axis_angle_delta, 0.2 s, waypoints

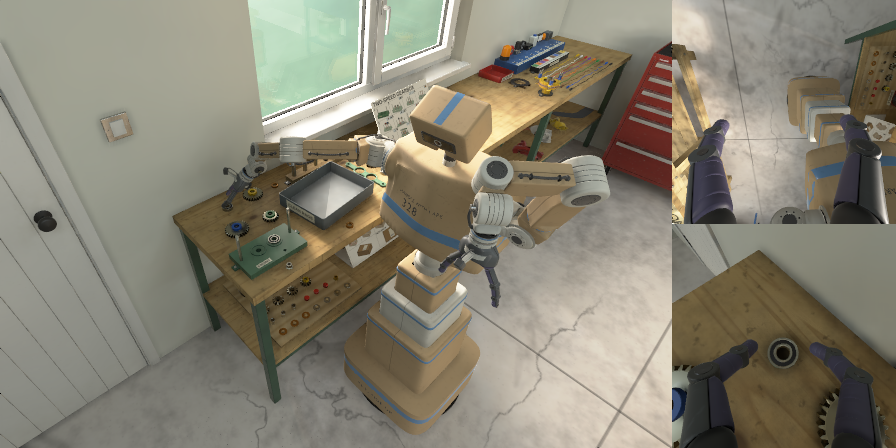R 382 -784 53, 44 -47 -77, -72 -69 1, 61, tips 0 -39 146, 0 38 147. L 329 281 366, 0 0 -100, 0 -100 0, 126, tips 0 75 146, 0 -74 147. Base. Camera 1025 539 1151, -52 -54 -66, -72 69 0

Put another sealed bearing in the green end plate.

right position: -0.1 0.1 -3.2; rotation: 0.46 0.88 -0.06 0.7; gripper: 6.1; thumb: 0.0 -0.1 0.0; index: 0.0 0.0 0.0
left position: 0.0 0.0 0.0; rotation: -0.74 -0.67 0.01 0.1
base: 0.0 0.0 0.0
